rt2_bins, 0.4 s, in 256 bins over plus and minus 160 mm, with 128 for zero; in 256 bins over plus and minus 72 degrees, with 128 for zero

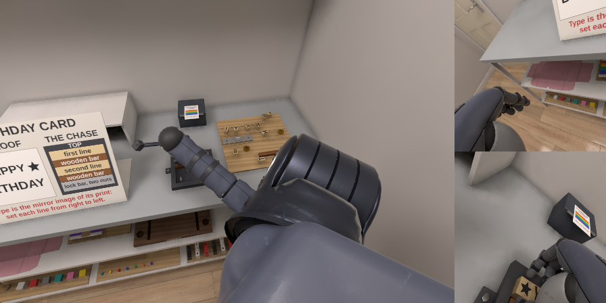R 511 -429 36, 0 0 -100, 64 -77 0, 17, tips 15 24 125, 15 70 126, 6 43 73, -10 41 64, -22 40 57. L 611 228 99, 0 0 -100, -100 0 0, 96, tips 15 12 123, 21 -106 124, 4 -106 125, -13 -107 122, -28 -104 102. Base. Head -60 48. Camera 89 -68 654, 33 -58 -75, -87 -50 0

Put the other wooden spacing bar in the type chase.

0 127 128 137 128 128 128 228 128 131 127 128 124 127 128 128 129 128 127 130 129 127 130 128 128 128 128 128 128 0 128 128 128 128 128 128 128 128 128 128 128 128 128 128 128 128 128 128 128 128
